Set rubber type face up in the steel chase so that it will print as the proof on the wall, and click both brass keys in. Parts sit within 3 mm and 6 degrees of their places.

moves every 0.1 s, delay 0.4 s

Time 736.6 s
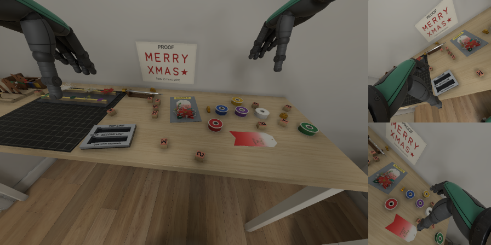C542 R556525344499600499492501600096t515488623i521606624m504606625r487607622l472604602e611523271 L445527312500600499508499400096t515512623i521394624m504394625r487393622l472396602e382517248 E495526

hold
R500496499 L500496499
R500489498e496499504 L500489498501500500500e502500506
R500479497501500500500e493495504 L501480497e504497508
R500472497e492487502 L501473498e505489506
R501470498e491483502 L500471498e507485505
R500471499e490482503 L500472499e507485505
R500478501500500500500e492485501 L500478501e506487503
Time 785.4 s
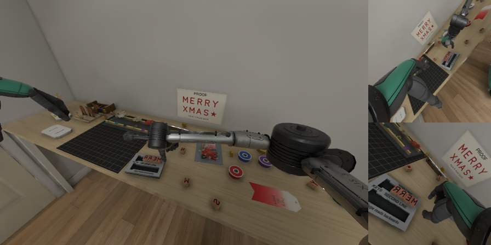C533 R485605345499600502509498600022t515521624i515572625m506544573r490540565l479539559e567551302 L409544314500600500435500424096t515512623i521394624m504394625r487393622l472396602e372540229 E495526

R563500488499492499500e556493455
R563499489499492499500e551493449
R563499489500493500500e546491443
R563500489500493500500
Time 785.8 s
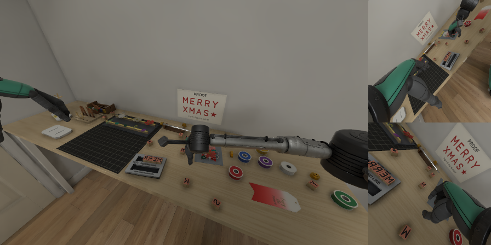C533 R511604340499600501499499600021t515521624i515572625m506543574r490540566l479539559e594550292 L409545314500600500435500424096t515512623i521394624m504394625r487393622l472396602e372540229 E495526

R562500489499493500500
R562501489499493500500
R563501489499494500500
R563501489500494499500
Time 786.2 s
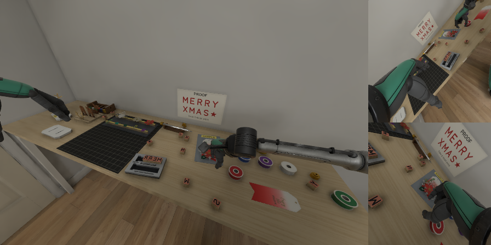C533 R537604335499600501488499599021t515521624i515572625m506543574r490540566l479539559e616546271 L409545314500600500435500424096t515512623i521394624m504394625r487393622l472396602e372540229 E495526

R563501489500493499500
R562501489499493500500
R562502489499494500500e500496461
R562503489500494500500e498499468
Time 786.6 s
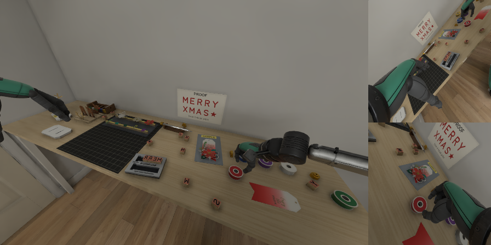C533 R562604331499600500479499598021t515521624i515572625m506543574r490540566l479539559e627542246 L409545314500600500435500424096t515512623i521394624m504394625r487393622l472396602e372540229 E495526

R562503489500494500500e497500475
R562503489500494500500e498499481 Le499499500
R559505489499495499500e498501488
R552503492500496500500e499503492
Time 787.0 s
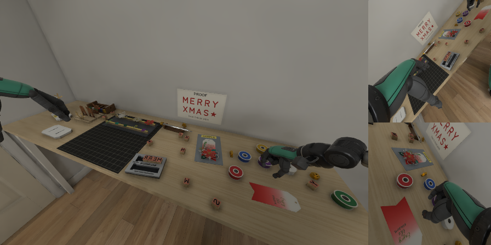C533 R588604326499600500470500596021t515521624i515572625m506543574r490540566l479539559e628539227 L409545314500600500435500424096t515512623i521394624m504394625r487393622l472396602e372540229 E495526

R543506492
R531504495
R521504496
R510502498
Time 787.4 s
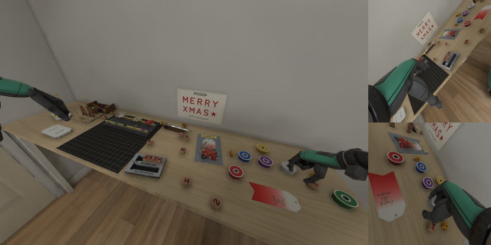C533 R613605321499600500464499593021t515521624i515572625m506543574r490540566l479539559e627539218 L409544314500600500435500424096t515512623i521394624m504394625r487393622l472396602e372540229 E495526

hold
R500500500
hold
hold
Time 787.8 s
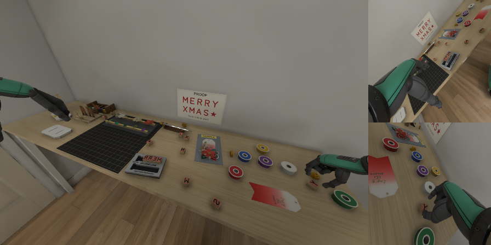C533 R627608319499600500462499592021t515521624i515572625m506543574r490540566l479539559e627540217 L409544314500600500435500424096t515512623i521394624m504394625r487393622l472396602e372540229 E495526

hold
R499502500500500499500
R499506499500501499500
R499511499500501499500
R500513500t500502500i500498500
R500512500t500504500i500496500
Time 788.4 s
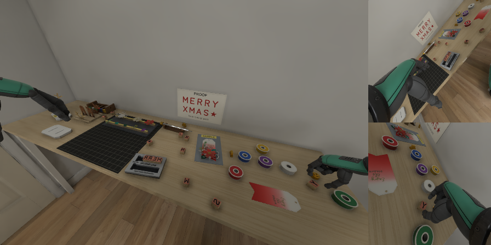C533 R628608318499600500462500592021t515521624i515572625m506543574r490540566l479539559e627540217 L409544314500600500435500424096t515512623i521394624m504394625r487393622l472396602e372540229 E495526

R500510500t500504500
R500506500t500504500i500496500
Rt500504500i500496500
Ri500496500
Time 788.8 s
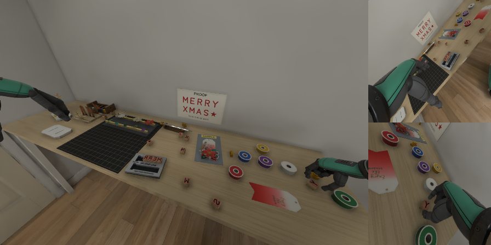C533 R628612318500600500463500593020t515522624i515572625m506543574r490540566l479539559e627540217 L409544314500600500435500424096t515512623i521394624m504394625r487393622l472396602e372540229 E495526

Rt500503500i500496500
Rt500501500i500499500
Rt500505499i500495499m500500499r500500499l500500499
R500499500t501509497i501491497m500500497r500500497l500500498
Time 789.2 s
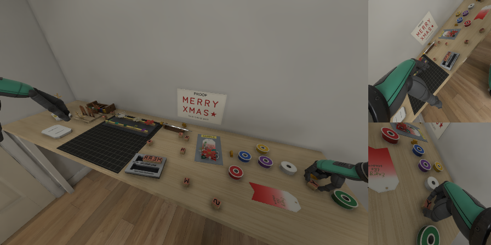C533 R628614318500600500463500593013t515527624i515567625m506543574r490540566l479539559e627540218 L409544314500600500435500424096t515512623i521394624m504394625r487393622l472396602e372540229 E495526

R500494500t501511497i502489497l501500497
R499488500t501511497i502489497m500500497r500500497
R491482501m500500497r500500497l501501497
R480479503500501500500m500500497r500500497
R464478506499503500500m500500497r500500497l500500498
R450479508499505499500m500500497r500500497l500500498e500495502
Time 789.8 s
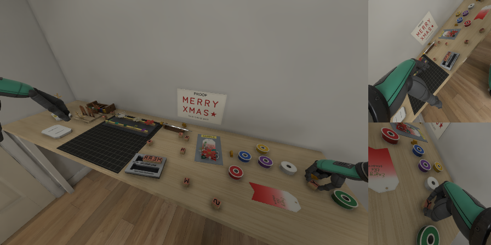C533 R628614318500600500463500593011t515528624i515565625m506544572r490540564l479539557e627540218 L409544314500600500435500424096t515512623i521394624m504394625r487393622l472396602e372540229 E495526

R440482510498506499500e502498508
R436485511498506500500m500500497r500501498l500501498e503501517
R435487513499507500500
R434492512499508500500
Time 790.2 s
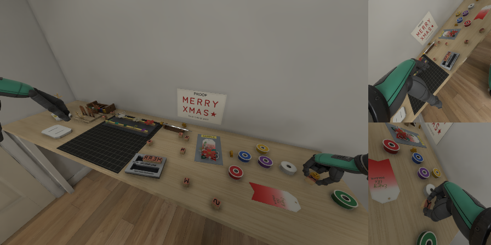C533 R620606320500600500464500593011t515529624i516565625m507544568r490540560l479540554e627538217 L409544314500600500435500424096t515512623i521394624m504394625r487393622l472396602e372540229 E495526

R434492512499508500500m500501498r499501498l500501499
R434494512499507501500
R434495512499507501500
R434496512498508500500r500502499l500501500
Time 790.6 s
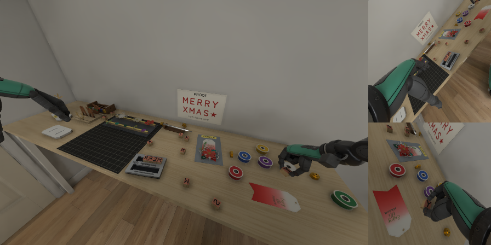C533 R595600324502600497472503596011t515529624i516565625m507544565r490541558l479540552e628538223 L409545314500600500435500424096t515512623i521394624m504394625r487393622l472396602e372540229 E495526

R434496512498508500500
R434498512499508500500e472508567
R433499512499507500500e464506566
R433499511499507500500e456505563
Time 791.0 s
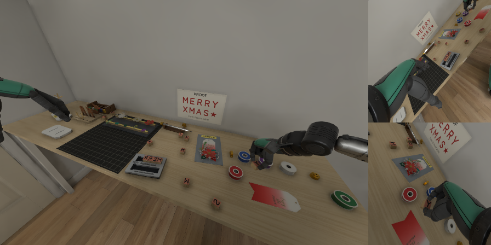C533 R568597329501600495482505598011t515529624i516565625m507545563r490541556l478541551e627541243 L409545314500600500435500424096t515512623i521394624m504394625r487393622l472396602e372540229 E495526

R433500511499507501500e449505558
R433500511499507501500
R434502511499506500500
R433502511499506500500
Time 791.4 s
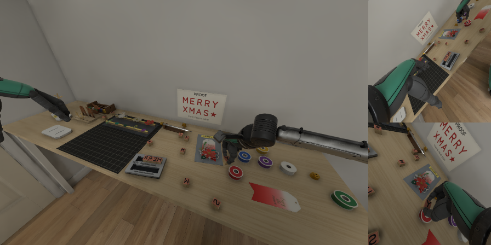C533 R540596334501600493493507599011t515529624i516565625m507545563r490543556l478542551e617545270 L409545314500600500435500424096t515512623i521394624m504394625r487393622l472396602e372540229 E495526

R433503511499506501500e434503531
R433504511499506501500e432501524
R434506511499506501500e431502516
R434507511499505501500e429503509
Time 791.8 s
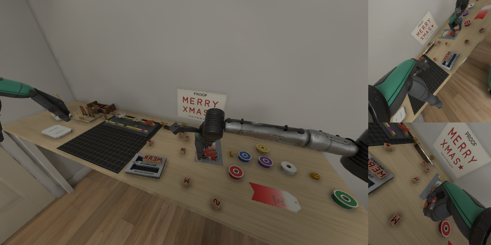C533 R513597339500600490503510600011t515529624i516565625m507545563r490543556l478542551e595547292 L409545314500600500435500424096t515512623i521394624m504394625r487393622l472396602e372540229 E495526

R434509511500505501500e429503502
R436511511500504501500e429503495
R443512510500503501500e436504489
R453512508e445503486
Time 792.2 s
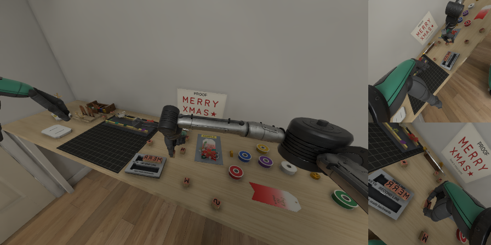C533 R486599344499599488512512599011t515529624i516565625m507545563r490543556l478542551e567548303 L409544314500600500435500424096t515512623i521394624m504394625r487393622l472396602e372540229 E495526

R466512506
R478509505
R490505503
R497502501
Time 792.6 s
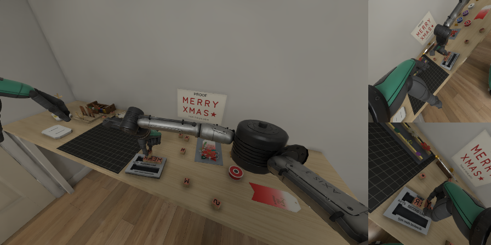C533 R458604349497599486518514597011t515529624i516565625m507545563r490543556l478542551e533550300 L409545314500600500435500424096t515512623i521394624m504394625r487393622l472396602e372540229 E495526

hold
hold
hold
R503502501501501498500
